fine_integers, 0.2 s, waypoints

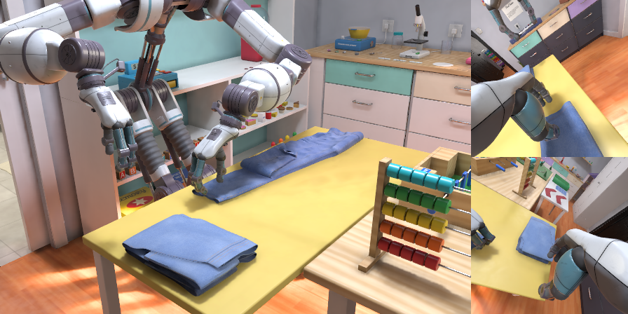R 466 -611 204, -10 1 -100, 97 -24 -10, 69, tips 21 14 153, 30 102 154, 6 103 155. L 539 -356 51, 0 1 -100, 6 100 1, 60, tips 21 -18 153, 30 -98 155, 6 -98 155. Base. Camera 1345 -1261 635, -57 73 -39, 79 61 -2
46588,-61132,20422,-24182,-18982,1096,6873,2133,1356,15282,3028,10241,15448,586,10296,15454,53900,-35616,5133,-911,-31366,-101,5976,2108,-1772,15328,3015,-9774,15489,554,-9802,15486,0,0,0

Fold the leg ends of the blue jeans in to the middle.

46594,-61104,20470,-24177,-19044,1019,6904,2145,1326,15281,3024,10265,15449,591,10242,15459,53794,-36247,2716,-908,-31413,-34,5940,2123,-1777,15328,3012,-9795,15491,558,-9746,15483,74,33,0
